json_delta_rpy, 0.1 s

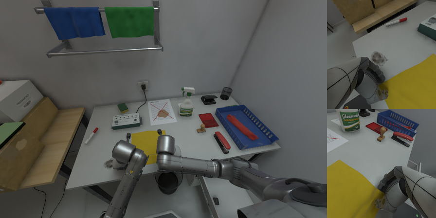R 458 -103 766, 18 37 -91, 6 -93 -37, 26, tips 15 29 134, 24 72 135, 7 72 135, -11 73 132. L 462 117 767, 16 -39 -91, -8 -92 38, 26, tips 15 -29 134, 24 -72 135, 7 -72 135, -11 -72 132. Base. Head -11 43. Camera 135 -15 1456, 72 -15 -68, -20 -98 0

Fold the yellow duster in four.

{"right": {"position": {"x": 0.0, "y": -1.7, "z": 0.0}, "rotation": {"roll": -0.6, "pitch": 0.0, "yaw": -0.1}}, "left": {"position": {"x": -0.2, "y": 2.4, "z": 0.3}, "rotation": {"roll": 3.5, "pitch": -0.1, "yaw": 0.6}}, "base": {"forward": 0.0, "left": -0.1, "turn_left": 0.0}}
